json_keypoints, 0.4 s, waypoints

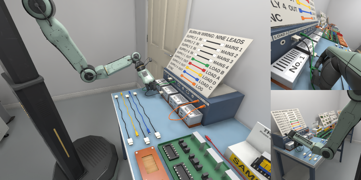R 495 -394 37, 25 -17 -95, -56 -83 0, 0, tips 22 43 129, 25 66 131, 8 55 74, -14 53 66. Base. Camera -209 -826 547, 64 55 -53, 63 -77 -4
{"arm": {"points": [464.7, -373.3, 151.8, 500.3, -385.4, 37.4, 489.1, -402.0, 37.5], "thumb": [22.0, 42.8, 128.9], "index": [24.6, 65.7, 131.4], "middle": [8.4, 54.6, 74.0], "ring": [-13.9, 52.6, 65.9]}, "base": [0.0, 0.0, 0.000]}

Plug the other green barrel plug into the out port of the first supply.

{"arm": {"points": [472.5, -379.1, 151.0, 504.2, -389.5, 35.3, 492.4, -405.9, 35.3], "thumb": [23.4, 54.4, 123.4], "index": [26.7, 53.8, 124.9], "middle": [8.4, 53.8, 74.6], "ring": [-13.9, 52.5, 66.8]}, "base": [0.1, 0.0, 0.000]}
